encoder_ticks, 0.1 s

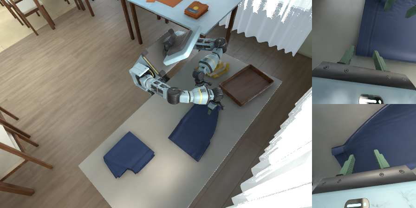R joints 135 4 -105 57 -77 89 50, 629 -53 45, 0 -11 -99, 1 -99 11, 58. L joints 139 20 -103 115 -103 74 99, 492 17 46, 37 -9 -92, 1 -99 10, 56. Torso joints 288. Base. Camera 943 -804 1404, -43 32 -84, 72 69 -11
3585,2099,850,2701,1171,3059,2622,58,3633,2275,881,3354,874,2891,3178,56,288,0,0,2048

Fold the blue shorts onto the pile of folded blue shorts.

3585,2099,851,2700,1171,3059,2622,58,3627,2244,888,3332,875,2896,3186,56,288,0,14,2048
